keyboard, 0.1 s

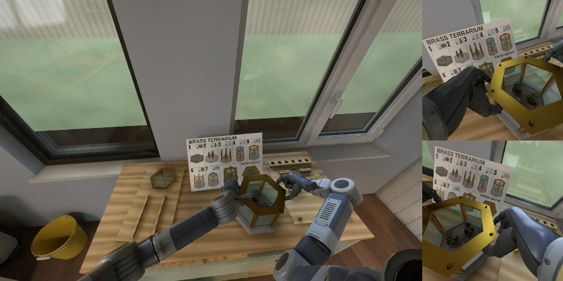R 316 630 385, -45 89 0, -12 -6 99, 39, tips 14 10 124, 15 83 125, 6 44 74, -10 40 66, -22 39 59. L 128 631 360, 45 89 12, 13 7 -99, 36, tips 15 -12 124, 15 -83 125, 6 -44 73, -10 -40 65, -22 -40 59. Base. Camera 802, 0 66 76, 100 0 0

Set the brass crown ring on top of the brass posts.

R> d3 z13 thumb 0 -3 0 index 0 1 0 L> a3 s1 z4 thumb 0 3 0 index 0 -4 0
